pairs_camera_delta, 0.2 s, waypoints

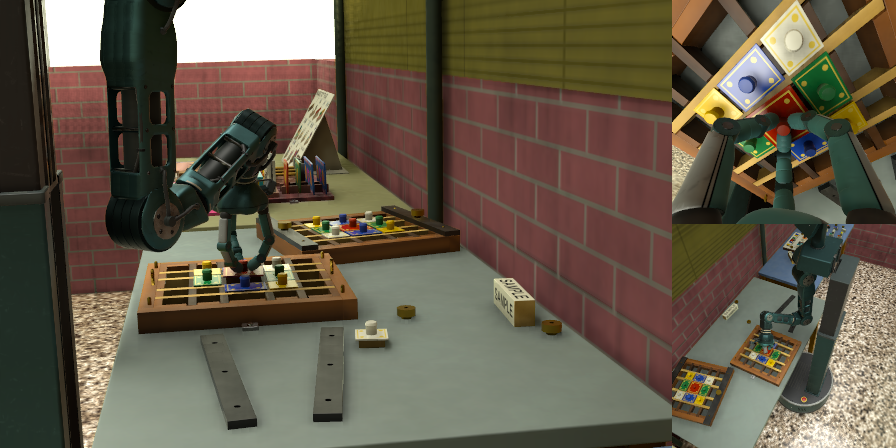R -161 68 1668, 4 98 20, 48 16 -86, 13, tips 0 -16 151, 12 7 150, -13 7 150. Base. Camera 438, -3 -98 -19

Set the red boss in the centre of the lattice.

position x=+0 y=+6 z=+1 grip=-13 thumb thumb_x=+0 thumb_y=+8 thumb_z=-3 index index_x=-8 index_y=-5 index_z=-4 middle middle_x=+7 middle_y=-5 middle_z=-3 | base forward=+0 left=+0 turn_left=+0.0
